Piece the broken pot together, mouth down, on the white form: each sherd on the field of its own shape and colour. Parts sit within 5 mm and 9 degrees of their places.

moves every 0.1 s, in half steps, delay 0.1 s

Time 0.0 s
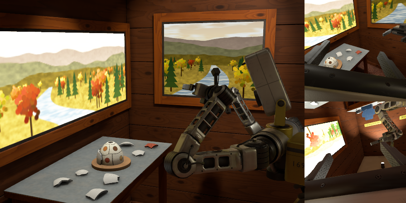C510 R575578673435507425575499434110e648633696 L547551597467507594589536528110e524600517

hold
R500496500 L500496500
R500486500e500486500 L500486500e500486500
R500472500e501472498 L500472500e501472498
R500460500e501460498 L500460500e501460498
R500452500e499452502 L500452500e499452502
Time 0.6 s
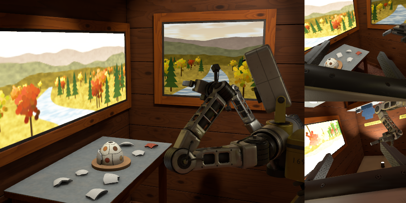C510 R575573673435507425575499434110e648629696 L547547597467507594589536528110e524597517

R500446500e496450502 L500446500e499448506
R500452500e499454502 L500452500e498452503
R500456500e500456500 L500456500e499456502
R500458500e500458500 L500458500e500458500
R500460500e500460500 L500460500e501460498
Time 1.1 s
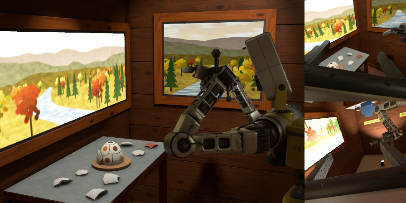C510 R575559673435507425575499434110e648616696 L547533597467507594589536528110e523583518

R500460500e500460500 L500460500e500460500
R500460500e500460500 L500460500e500460500
R500462500e500462500 L500462500e501462498
R500464500e500464500 L500464500e501464498
R500466500e501464498 L500466500e500464500
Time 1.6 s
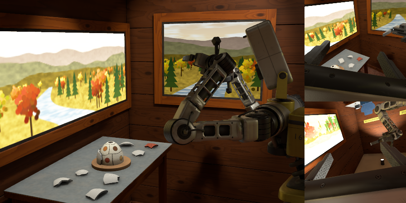C510 R575548673435507425575499434110e648605696 L547522597467507594589536528110e524572518

R500472500e505468496 L500472500e501470494
R500486500 L500486500e501486494
L500496500e500496500
Le501498498
hold
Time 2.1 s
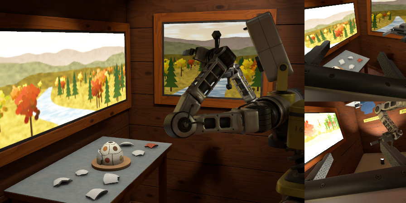C510 R575544673435507425575499434110e648599696 L547518597467507594589536528110e524566517

hold
R500498500
B503500501
B510500505
B520500511
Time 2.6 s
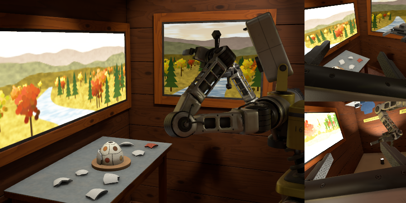C510 R574543673435507424576499435110e648599696 L546517597467507594589536528110e524566517

B530500516
B539501520
B547501525
B554502529
B559502531
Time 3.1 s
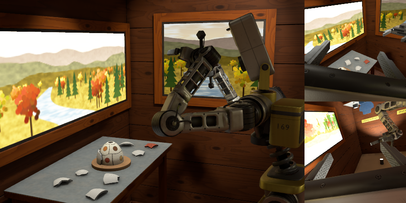C510 R551544680441507420580499441110e625599707 L529517602460507591586536535110e514566520

R498500499 L498500499 B563502533
R498500499 B566502534
B566502535
B565502535
B564502534
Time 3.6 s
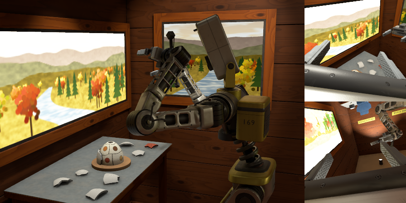C510 R508544688452507413587499452110e580599724 L497517607448507585581536546110e493566524

B560502531
B555501529
B549501526
B541501522
B532501517
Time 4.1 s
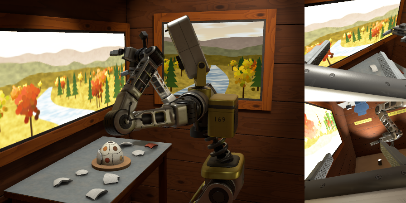C510 R471544690462507408592499462110e536599734 L469517609439507579575536555110e474566526

R504498500 B523500512
B514500507
L502500501
hold
hold
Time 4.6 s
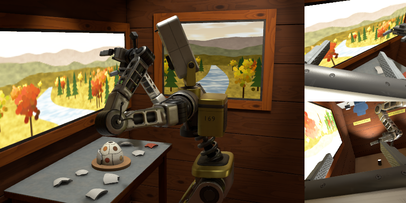C510 R460544690465507407594499465110e521599737 L460518609437507577574536557110e467566526

hold
hold
hold
R501512498503502499500 L497504505498502496500
R501528498505504496500 L493512512495504493500
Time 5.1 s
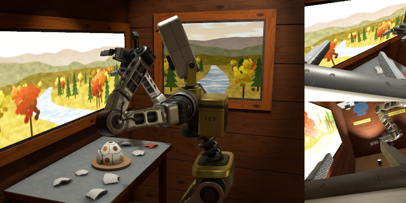C510 R461544690465507407593499465110e521599737 L461518609437507577574536557110e467566525

R500548496508508493500 L489526524493508489500
R500566496513512494500 L486540533490512485500
R501584494517514491500 L483558538487514479500
R502596492518516489500 L479572541486514476500
R502600492518516489500 L480584539487514479500
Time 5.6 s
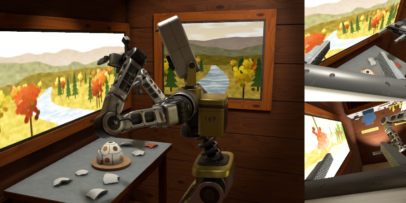C510 R461559688457518411590497456110e530605738 L457527616445521581583530548110e464569529

R502600492519516488500 L484590537486512480500
R502600492519516488500e552526498 L486594533486512480500
R503600495518518489500e550526494 L487596531489510482500
R503600495519518490500 L487598527490508485500
R504596493519518490500 L488596525489508487500
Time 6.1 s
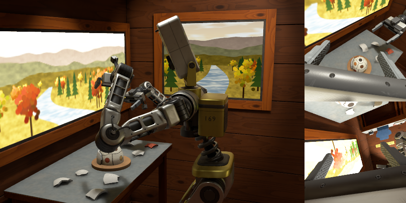C510 R462590686446539426580497440110e545612738 L452554627462542583593517533110e465581531

R504586493515516490500 L487596523489508487500
R503574495512512491500 L488598521490508485500
R502554497510508494500 L491598520491506488500
R501534498506506497500 L491598520493506489500
R502516501504504498500 L491598520493506489500
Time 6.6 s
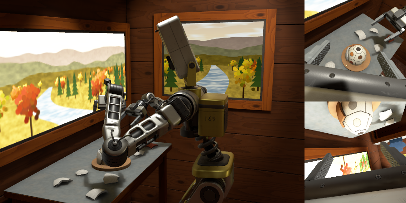C510 R462609685441552438572500431110e555615737 L449582633474553581596508525110e469593530

L490596517492506491500
L492586514492504491500
L493572512493504492500
L497552510496502495500
L497532505498500496500
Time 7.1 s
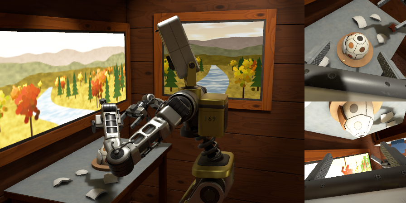C510 R463611685441553440571500430110e556615737 L447605637483561578598501520110e473603532

L499514502
L500504500
L500500500
hold
B500500499
B500500493
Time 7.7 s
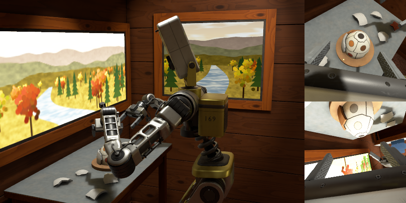C510 R463611685441553440571500430110e556615737 L447608638484561577598500520110e474604532

B500500482
B500500469
L501500503500502500500 B500500457
B500500446
R502500501 B500500438
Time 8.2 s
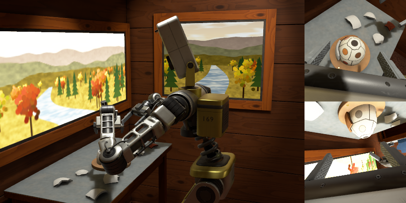C510 R470610694434553446563500423110e566615736 L449608649493561579600500509110e466604540

B500500431
B500500427
B500500426
B500500427
B500500430
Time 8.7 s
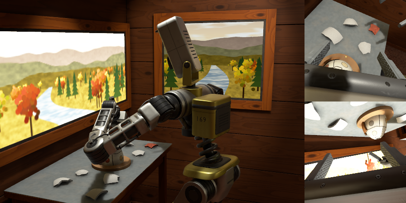C510 R493610714422553466540500408110e596615729 L460608677515561578598500481110e447604566

B500500435
B500500443
B500500452
B500500463
B500500475
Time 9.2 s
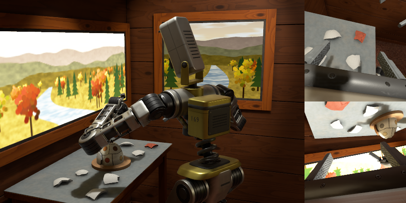C510 R514610725417553484519500402110e620615716 L474608696532561572592500460110e437604592

R498500499 L498500499 B500500488
hold
R497500501 L498500499
hold
R500500500
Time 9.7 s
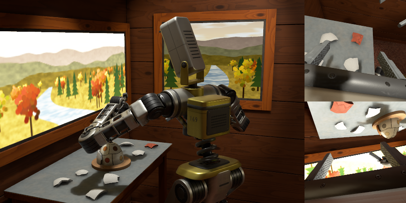C510 R517610726416553487515500401110e624615713 L477608698534561571590500457110e435604597

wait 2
L501500503497498498474
L503500506493496496500
L507502511486494492500
L510502515482490487500
L511502518477488484500
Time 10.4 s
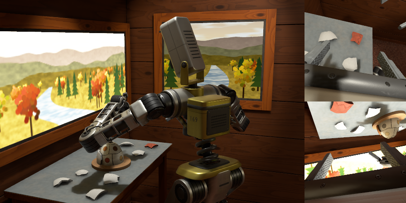C510 R517610726416553487515500401110e624615713 L477608699534563570591496459110e435604601

L512504519474486485500
L513506521471484486500
L515506522471482486500
L515508522471482486500
L513510521473482487500
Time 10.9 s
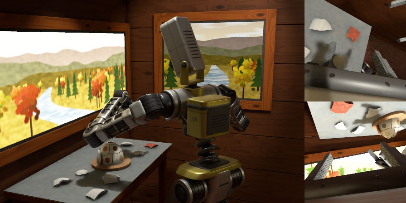C510 R517610726416553487515500401110e624615713 L481609705535575556594473477084e437604616

L513512521473482487500
L513512521472482489500
L513514521471480490500
L512516519473480491500
L511516520473480491500
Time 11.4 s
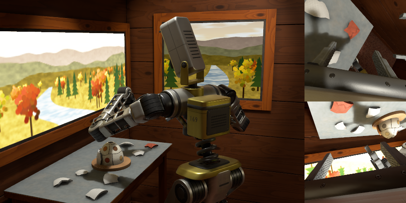C510 R517610726416553487515500401110e624615713 L485613711536584541591459504084e441601630

L513518521472480493500
L513520521473478494500
L512522519473478494500
L511522520472478496500
L513524521471478497500
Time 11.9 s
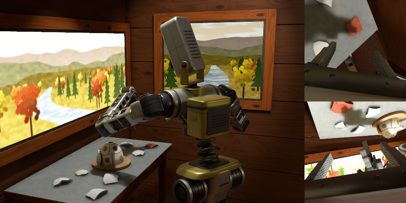C510 R517610726416553487515500401110e624615713 L488618717536590525584458533084e446599641

L513526521473478498500
L511528520473478498500
L511528520472476500500
L513528521474476501500
L513532521473478503500
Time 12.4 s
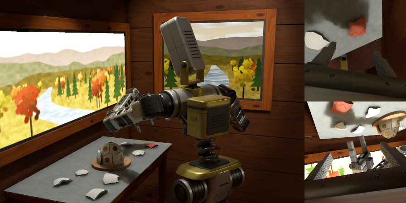C510 R517610726416553487515500401110e624615713 L492625722534594507573469561084e455596652

L511534520473478503500
L513534521475476504500
L511534520475476507500
L511532518478480506500
L510528515481482505500
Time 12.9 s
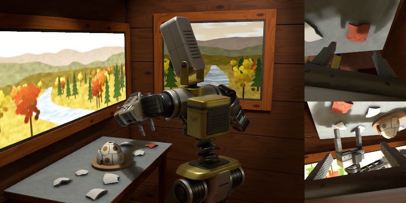C510 R517610726416553487515500401110e624615713 L495634728532594491560487579084e467592663

L505520512486488504500
L503512506492492502500
L501506503496496502500
hold
hold
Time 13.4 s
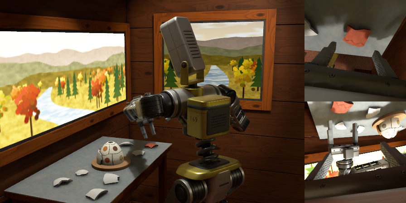C510 R517610726416553487515500401110e624615713 L497640731530594482549502587084e477587669

hold
L500510500
L502524501
L501538503
L499544502500502500500
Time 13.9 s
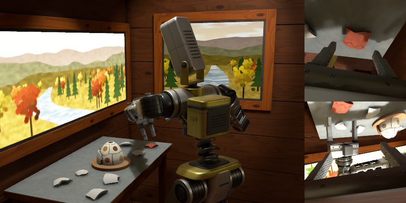C510 R517610726416553487515500401110e624615713 L497643731529594482549502587084e478588669

L500540500
L500532500
L499520502
L499512502
hold
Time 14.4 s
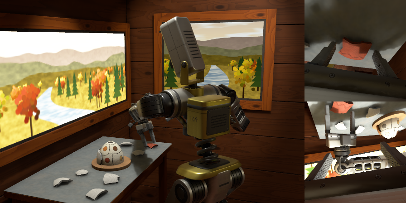C510 R517610726416553487515500401110e624615713 L497652731529594481550502587084e484589670

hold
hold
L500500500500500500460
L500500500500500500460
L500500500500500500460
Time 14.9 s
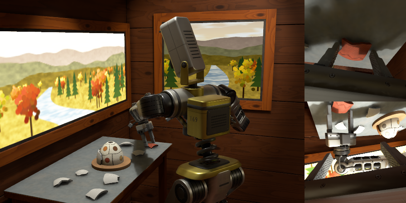C510 R517610726416553487515500401110e624615713 L497652731529594481550502587059e485588670

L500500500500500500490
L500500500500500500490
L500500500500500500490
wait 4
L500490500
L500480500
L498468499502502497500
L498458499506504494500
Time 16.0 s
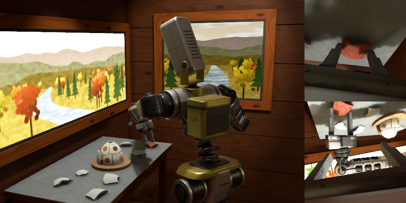C510 R517610726416553487515500401110e624615713 L497650731529594481550502587059e483589670

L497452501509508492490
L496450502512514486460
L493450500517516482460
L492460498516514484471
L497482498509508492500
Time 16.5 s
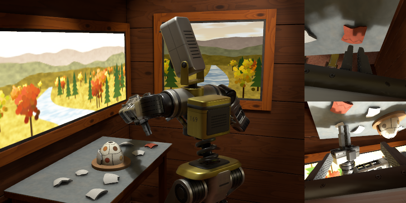C510 R517610726416553487515500401110e624615713 L495636731538592489558485580000e472589666

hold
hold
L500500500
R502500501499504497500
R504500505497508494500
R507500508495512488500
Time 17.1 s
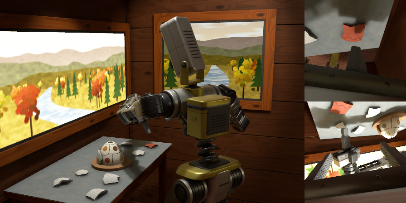C510 R518610726417554488514500401110e624615713 L495635731540591491560482578000e469590664

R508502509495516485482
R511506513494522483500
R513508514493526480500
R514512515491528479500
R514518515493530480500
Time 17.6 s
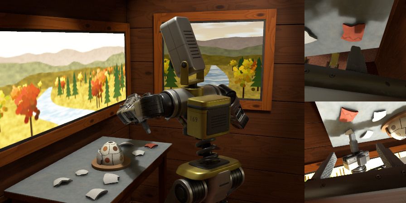C510 R520612730424565499496493400092e623612716 L495635731540591491560482578000e469590664

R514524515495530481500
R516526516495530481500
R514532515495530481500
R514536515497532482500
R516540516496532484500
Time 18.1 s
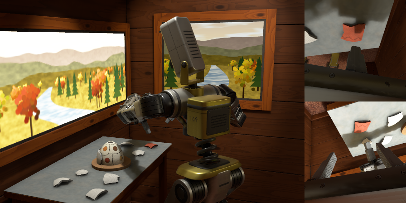C510 R524618734440578514466491406092e620611719 L495635731540591491560482578000e469590664

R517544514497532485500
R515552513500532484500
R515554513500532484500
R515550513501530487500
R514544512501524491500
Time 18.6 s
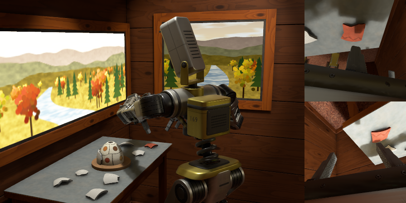C510 R529631738459587529438497422092e616614718 L495635731540591491560482578000e469590664

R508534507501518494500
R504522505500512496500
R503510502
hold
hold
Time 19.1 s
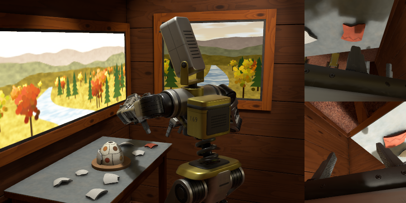C510 R531639740469589534427501432092e615617716 L495635731540591491560482578000e469590664

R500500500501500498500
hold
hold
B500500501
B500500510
